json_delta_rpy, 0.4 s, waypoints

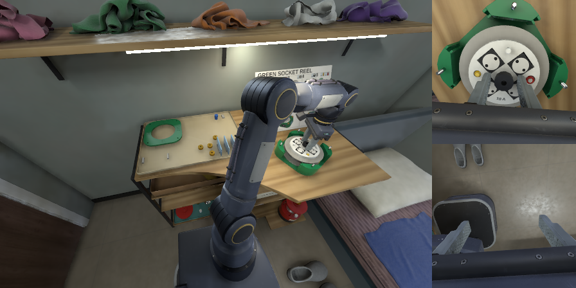R 329 -348 842, 0 0 -100, 0 -100 0, 110. L 451 414 859, 1 0 -100, 28 96 0, 42. Base. Head 78 47. Camera -12 78 1308, 14 67 -73, 98 -20 0

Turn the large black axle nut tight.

{"right": {"position": {"x": 0.1, "y": 0.0, "z": -0.1}}, "left": {"position": {"x": -0.2, "y": 0.4, "z": 0.7}, "rotation": {"roll": 0.0, "pitch": 0.2, "yaw": 0.1}, "grip": 0.00}, "base": {"forward": 0.1, "left": 0.0, "turn_left": 0.0}, "head": {"pan": -0.1, "tilt": 0.0}}
